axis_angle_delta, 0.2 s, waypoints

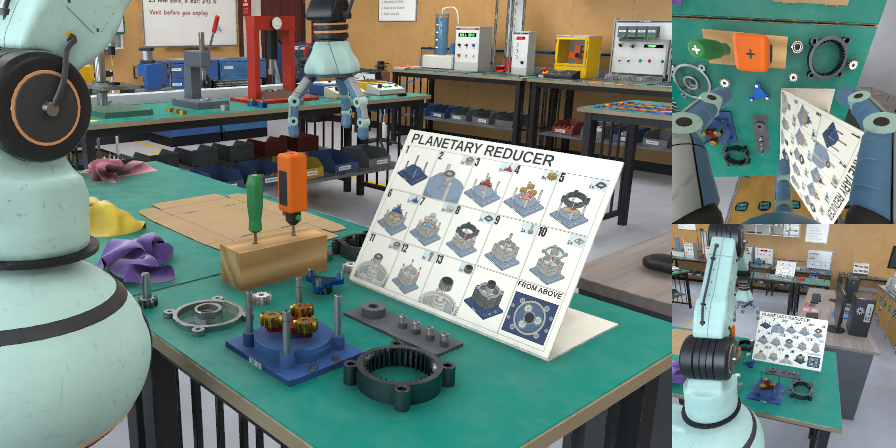R 556 115 278, 4 -1 -100, 87 -49 4, 127, tips 0 -72 146, 62 36 146, -62 36 147. Base. Camera -257 -825 452, 63 73 -27, 75 -66 0

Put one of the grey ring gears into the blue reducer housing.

position: 4.6 4.0 0.2; rotation: 0.32 -0.95 0.00 1.4; gripper: 12.8; index: 0.0 0.0 0.0; middle: 0.0 0.0 0.0
